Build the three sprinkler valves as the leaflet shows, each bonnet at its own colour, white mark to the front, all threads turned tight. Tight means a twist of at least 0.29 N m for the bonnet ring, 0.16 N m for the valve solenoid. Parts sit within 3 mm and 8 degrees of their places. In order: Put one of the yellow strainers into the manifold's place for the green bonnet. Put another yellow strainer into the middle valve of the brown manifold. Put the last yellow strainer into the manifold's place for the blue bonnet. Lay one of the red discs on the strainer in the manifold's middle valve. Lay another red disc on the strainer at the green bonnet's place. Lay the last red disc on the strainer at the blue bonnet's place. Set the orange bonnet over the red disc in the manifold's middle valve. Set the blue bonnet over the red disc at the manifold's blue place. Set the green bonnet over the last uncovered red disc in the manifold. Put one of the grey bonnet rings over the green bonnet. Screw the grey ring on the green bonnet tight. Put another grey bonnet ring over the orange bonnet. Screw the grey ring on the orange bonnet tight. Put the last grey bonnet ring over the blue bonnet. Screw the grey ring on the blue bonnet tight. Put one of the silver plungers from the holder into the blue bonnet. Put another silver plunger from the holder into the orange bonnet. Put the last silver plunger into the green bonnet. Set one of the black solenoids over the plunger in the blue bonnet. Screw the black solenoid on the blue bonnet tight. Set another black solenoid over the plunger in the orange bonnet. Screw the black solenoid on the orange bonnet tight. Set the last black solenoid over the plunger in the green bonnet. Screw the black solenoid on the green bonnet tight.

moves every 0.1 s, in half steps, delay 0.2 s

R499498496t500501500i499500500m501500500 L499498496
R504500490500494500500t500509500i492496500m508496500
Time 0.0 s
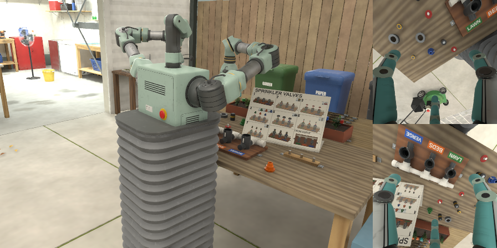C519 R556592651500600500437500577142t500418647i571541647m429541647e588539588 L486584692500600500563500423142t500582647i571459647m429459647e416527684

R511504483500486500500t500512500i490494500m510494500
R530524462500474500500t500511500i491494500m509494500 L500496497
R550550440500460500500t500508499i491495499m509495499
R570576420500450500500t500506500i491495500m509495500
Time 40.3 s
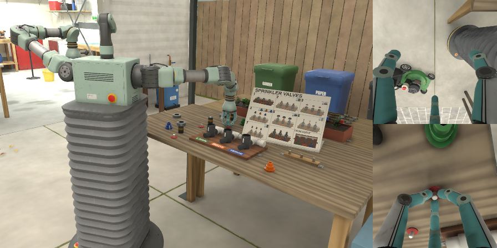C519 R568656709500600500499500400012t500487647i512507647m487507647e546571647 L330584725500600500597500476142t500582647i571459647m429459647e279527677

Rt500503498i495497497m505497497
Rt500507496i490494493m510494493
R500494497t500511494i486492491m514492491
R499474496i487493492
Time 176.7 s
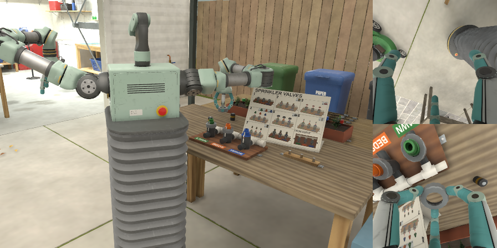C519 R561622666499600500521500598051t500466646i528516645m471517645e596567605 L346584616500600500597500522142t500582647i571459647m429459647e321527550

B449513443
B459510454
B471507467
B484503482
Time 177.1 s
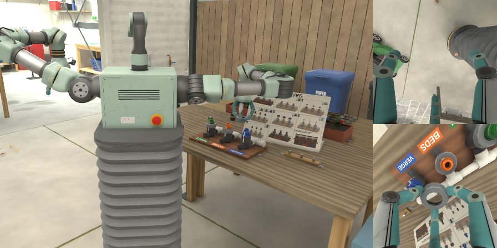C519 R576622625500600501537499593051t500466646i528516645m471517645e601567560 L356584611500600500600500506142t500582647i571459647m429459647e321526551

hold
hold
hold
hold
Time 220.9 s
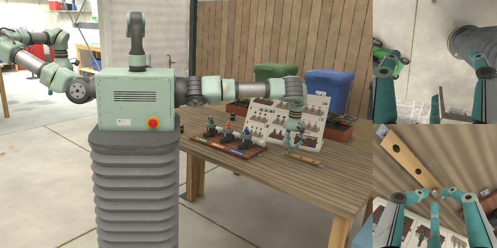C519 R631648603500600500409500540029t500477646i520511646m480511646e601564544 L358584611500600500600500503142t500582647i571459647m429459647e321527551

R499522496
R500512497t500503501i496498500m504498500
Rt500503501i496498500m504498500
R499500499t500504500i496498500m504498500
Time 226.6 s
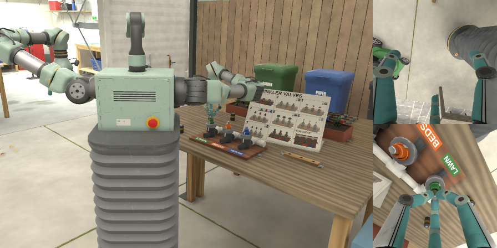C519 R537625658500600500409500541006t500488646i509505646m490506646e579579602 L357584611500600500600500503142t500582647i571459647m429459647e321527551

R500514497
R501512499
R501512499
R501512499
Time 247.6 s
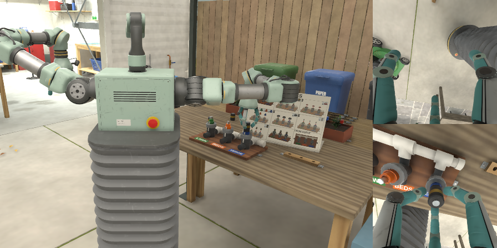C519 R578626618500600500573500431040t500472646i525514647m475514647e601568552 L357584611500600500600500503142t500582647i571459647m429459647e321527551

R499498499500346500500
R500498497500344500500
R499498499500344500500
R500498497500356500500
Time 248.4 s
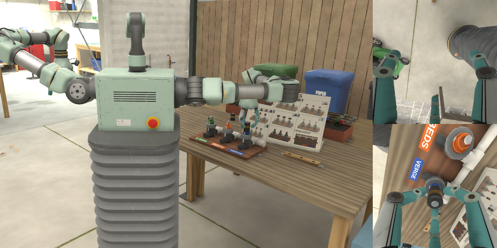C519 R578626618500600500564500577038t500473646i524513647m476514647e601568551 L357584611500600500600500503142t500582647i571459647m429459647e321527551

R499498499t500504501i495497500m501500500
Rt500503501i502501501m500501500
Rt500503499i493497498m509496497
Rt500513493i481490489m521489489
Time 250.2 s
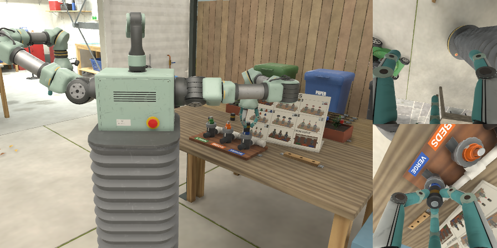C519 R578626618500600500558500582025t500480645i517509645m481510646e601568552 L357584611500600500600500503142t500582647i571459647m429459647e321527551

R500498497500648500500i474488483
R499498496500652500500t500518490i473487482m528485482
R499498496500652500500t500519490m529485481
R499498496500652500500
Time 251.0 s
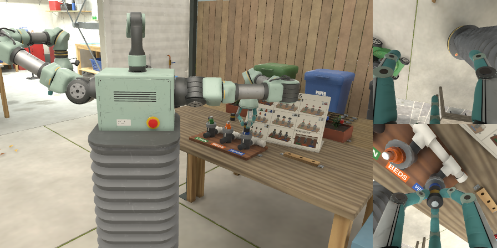C519 R579627618500600500576500434025t500480645i518509645m481511645e601568551 L358584611500600500600500503142t500582647i571459647m429459647e321527551

R496498496500652500500i471488482m528484482
R496498496500652500500
R496498496500652500500
R494498497500652500500
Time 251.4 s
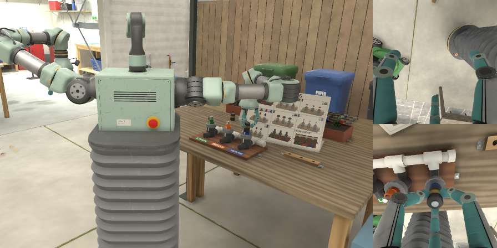C519 R579627618500600500498500400025t500480645i518509645m481511645e601568551 L358584611500600500600500503142t500582647i571459647m429459647e321527551

R494498497500652500500
R494498497500652500500
R494498497500652500500
R494498500501652501500
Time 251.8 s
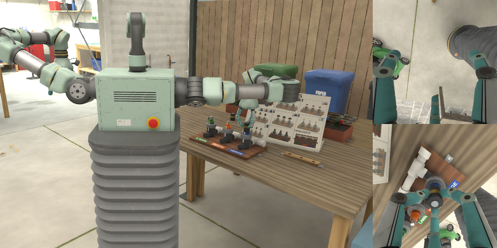C519 R579627618501600500422500438025t500480645i518509645m481511645e601568551 L358584611500600500600500503142t500582647i571459647m429459647e321527551

R494498500501652501500
R494498500501654501500
R494498500500644500500t500514493i478490487m522488488
R496498501500598500500t500505498i492497497m508496497
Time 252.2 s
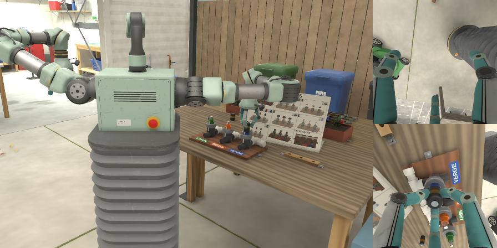C519 R579627618500600500402500521025t500480645i518509645m481510645e601567551 L358584611500600500600500503142t500582647i571459647m429459647e321527551

R497498500500538500500t500499500i501500500m500501500
R497498500500460500500t500499500i502502500m498501500
R499498499500400500500t500498500i502503500m497502500
R499498499500362500500i502502500
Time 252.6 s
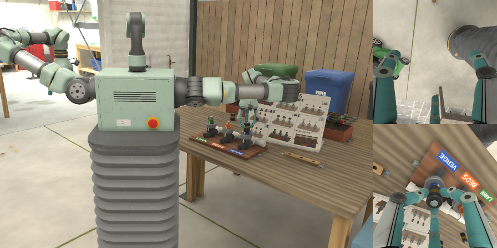C519 R578627618500600500416500554029t500477645i520509645m479511646e601568551 L357584611500600500600500503142t500582647i571459647m429459647e321527551

R499498499500348500500t500499499
R500498497500346500500m499501500
R500498497500344500500
R500498497500344500500
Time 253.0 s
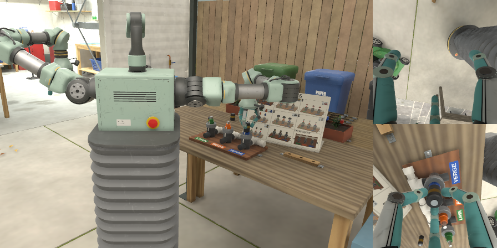C519 R578627618500600500403500475034t500475645i521511645m478512646e601568552 L357584611500600500600500503142t500582647i571459647m429459647e321527551

R500496497501344501500t500500501i502501500
R500496497501344501500m499501500
R500496497501344501500t500498501i502502500
R500498497500346500500i502502501
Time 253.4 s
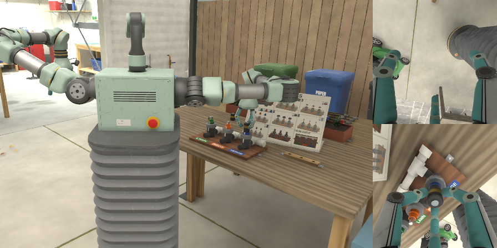C519 R578627618500600500459500409035t500475645i523512646m477513646e601567551 L357584611500600500600500503142t500582647i571459647m429459647e321527551

R499498499501346499500t500497501m499501501
R499498499501346499500
R499498499500344500500
R500498497500344500500
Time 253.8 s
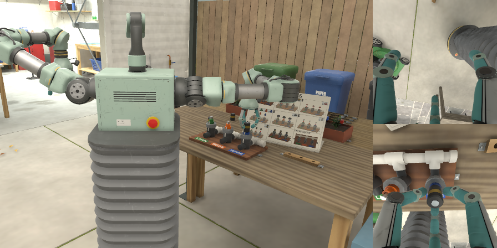C519 R578627618500600500545500411039t500472646i524514646m476514647e601567551 L357584611500600500600500503142t500582647i571459647m429459647e321527551

R500498497500344500500t500499500
R500498497500344500500
R499496496500344500500
R500496497500344500500
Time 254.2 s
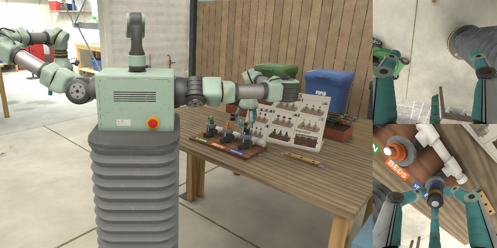C519 R578627618500600500598500480040t500471646i524514646m476514647e601567551 L357584611500600500600500503142t500582647i571459647m429459647e321527551

R500496497501348501500
R500498497501366501500
R500498497500392500500t500504500i497498500m504498500
R499498499500428500500t500511500i491495500m505497500
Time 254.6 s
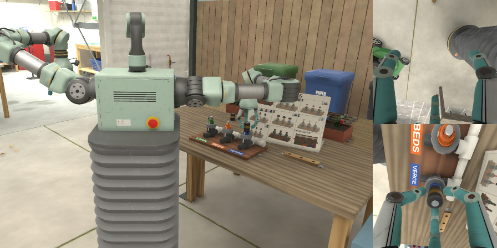C519 R579627618500600500578500562040t500471646i524514646m476514647e601567551 L357584611500600500600500503142t500582647i571459647m429459647e321527551

R499498499500456500500
Rt500505500i496498500m505497500
Rt500499500i500500499m502499500
Rt500510496i488493494m512494494
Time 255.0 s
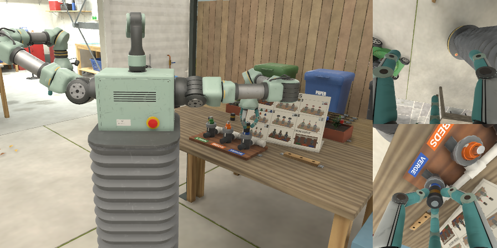C519 R578627618500600500553500585028t500479647i519511647m479512647e601567551 L357584611500600500600500503142t500582647i571459647m429459647e321527551

Rt500518491i478487487m522488487
Rt500519491i478486487
hold
R500496497501522499500m521489488
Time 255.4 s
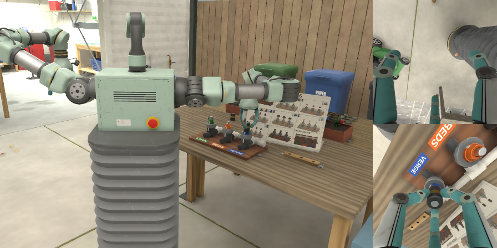C519 R578627618500600500553500585025t500480646i518510646m481510646e601567551 L357584611500600500600500503142t500582647i571459647m429459647e321527551

R500496497500564500500i479488488
R500496497500602500500
R500496497500624500500
R500496497500632500500
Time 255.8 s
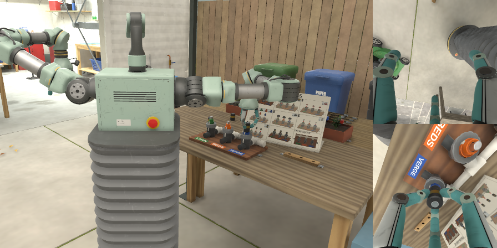C519 R578627618500600500574500567025t500480646i518509646m482511646e601567551 L357584611500600500600500503142t500582647i571459647m429459647e321527551

R500496497499634499500
R500496497500634500500
R499496496500634500500
R499496496500632500500
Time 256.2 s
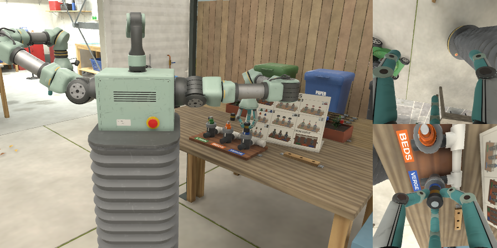C519 R579627618500600500600500498025t500480646i518509646m482511646e601567551 L357584611500600500600500503142t500582647i571459647m429459647e321527551

R499496496500634500500
R499496496499634501500t500518491i477488487m522487487
R499496496500634500500t500521489i474486484m524485485
R499496496499634501500t500517492i478489488m520488489
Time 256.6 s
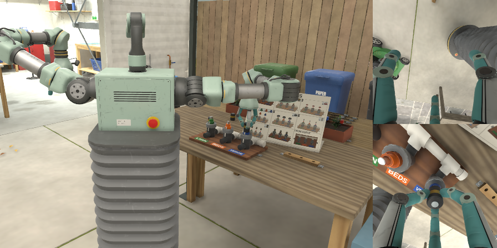C519 R579627618500600501570500429025t500480646i518509646m482511646e601567551 L358584611500600500600500503142t500582647i571459647m429459647e321527551

R499496496500632500500t500519490i475487486m523487486
R497496497500634500500t500522488i473486483m526485483
R497496497500632500500t500524487i470484481m528484481
R497496497500634500500
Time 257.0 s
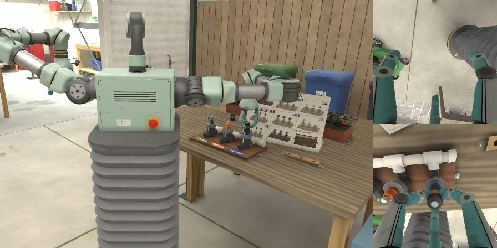C519 R579627618500600500501500400024t500480646i518509646m482510646e601567551 L358584611500600500600500503142t500582647i571459647m429459647e321527551

R497494497500634500500
R497494497500634500500
R497494497500634500500
R497494497501632501500
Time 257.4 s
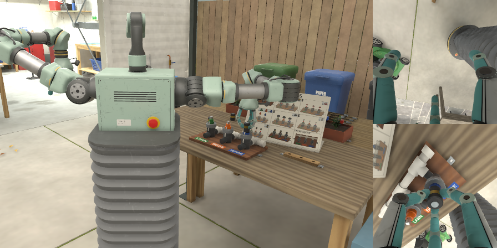C519 R579628618501600500431500428024t500481646i517509646m482510646e601567551 L358584611500600500600500503142t500582647i571459647m429459647e321527551

R496494499501632501500t500521489i474486484m526485484
R496494499500622500500t500518491i477489487m522488487
R496494499500604500500t500520490i475487485m524486485
R497494500500582500500t500523488i472486482m527485482
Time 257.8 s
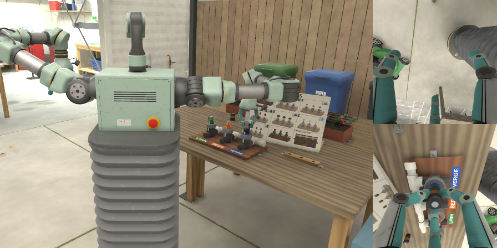C519 R579628618500600500400500494024t500480646i518509646m482510646e601567551 L358584611500600500600500503142t500582647i571459647m429459647e321527551

R499494499501566499500t500524487i470485481m528484481
R499494499501556499500m527483481
R497494497501550499500
R497494497500542500500i468488480m525481482
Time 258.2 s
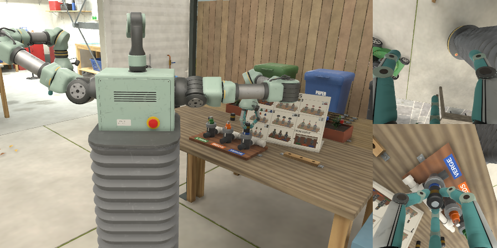C519 R579628618500600500407500537024t500481646i519507646m483512646e601567551 L358584611500600500600500503142t500582647i571459647m429459647e321527551

R497494497500530500500
R497496497500500500500
Ri467490480m524480482
hold
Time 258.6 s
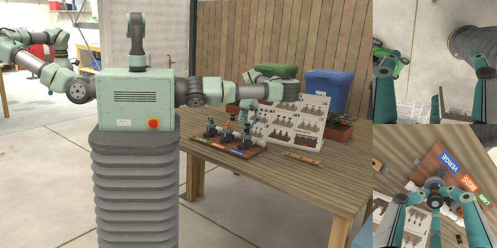C519 R579628618500600499415500553024t500481646i520507646m484512646e601567551 L358584611500600500600500503142t500582647i571459647m429459647e321527551

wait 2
Rt501523488i469489481m524483483
Rt500511495i484495493m512490494
Rt500499500i500500501m500500501
Rt500498500i501501500m499501500
Rt500498500i502501500m498501500
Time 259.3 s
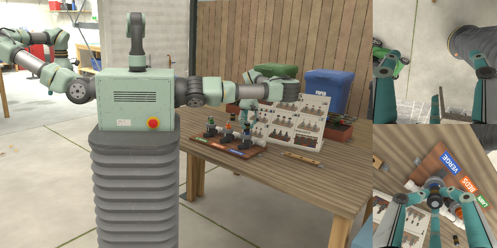C519 R579628618500600500412500548025t500480646i519508646m483511646e601567551 L358584611500600500600500503142t500582647i571459647m429459647e321527551

Rt500498499i502502499m497502499
Rt500495500i505504500m495503500
R500498497t500494500i504505500m495502500
Rt500496500i502504500
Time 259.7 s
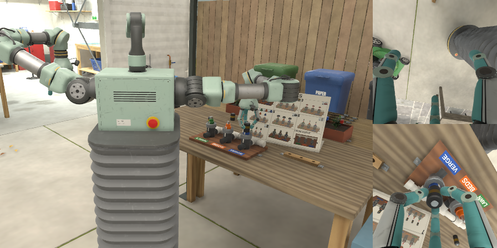C519 R578627618500600500412500548033t500475646i523510646m479513646e601567551 L357584611500600500600500503142t500582647i571459647m429459647e321527551

hold
Rt500499500i500502500m498500500
R500486497500498500500t500496500i504503500m496502500
R500466497501496499500m496502500
R500446497501476499500
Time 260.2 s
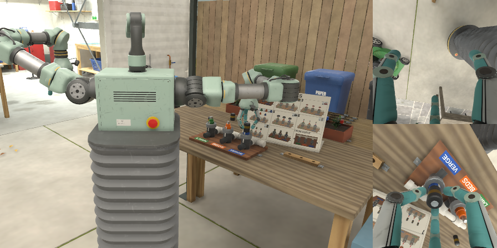C519 R579627618500600500412500548043t500470646i525515646m475515646e601567551 L357584611500600500600500503142t500582647i571459647m429459647e321527551

R499434496501448499500
R497438497500426500500t500499500
R497450497500422500500
R499468499500440500500
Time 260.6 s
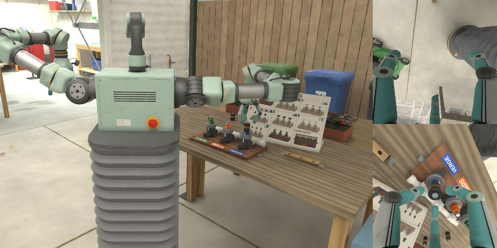C519 R579618618501600500404500527049t500467646i528516646m472516646e601566551 L357584611500600500600500503142t500582647i571459647m429459647e321527551

R500484497500466500500
hold
hold
hold
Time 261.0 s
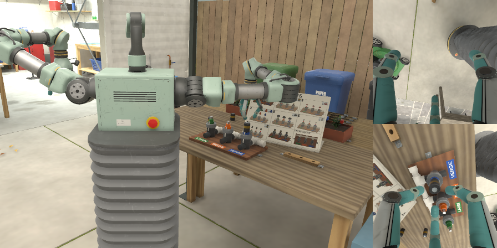C519 R579614618500600500400500501050t500467646i529516646m472516646e601567552 L357584611500600500600500503142t500582647i571459647m429459647e321527551

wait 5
B505501503
B514502507
B524503512
B533504516
B541505520
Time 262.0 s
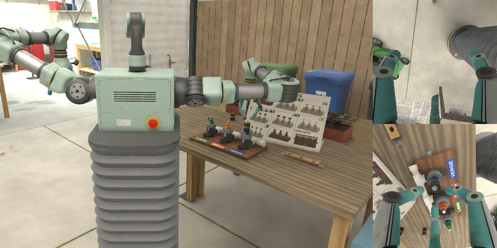C519 R577614621500600501400500500050t500467646i529516646m472516646e600567560 L356584612500600500600500504142t500582647i571459647m429459647e320527554

R499500504 B549506523
B554507526
B557508528
B559509529
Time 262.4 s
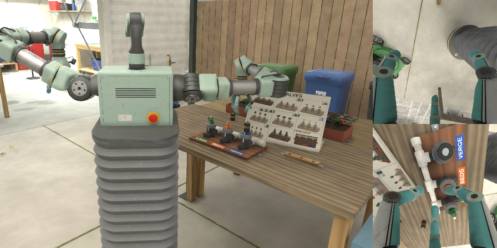C519 R569614647500600500400500494050t500467646i529516646m472516646e594567587 L349584625500600500600500510142t500582647i571459647m429459647e316527564

B561509530
B560509529
B557508528
B553507526
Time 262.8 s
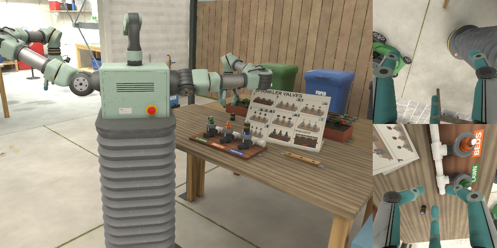C519 R554614680500600500401500485050t500467646i529516646m472516646e585567622 L337584639500600500598500518142t500582647i571459647m429459647e309527576

B548506524
B540506520
B532505516
B523503511
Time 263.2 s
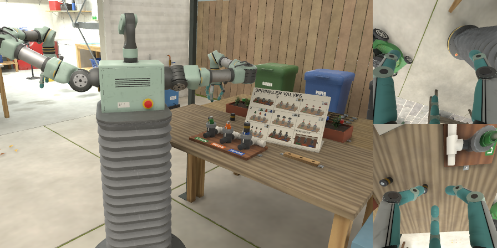C519 R539615708500600500402500478050t500467646i529516646m472516646e575566650 L325584652500600499597500525142t500582647i571459647m429459647e302527585

B514501507
hold
hold
hold
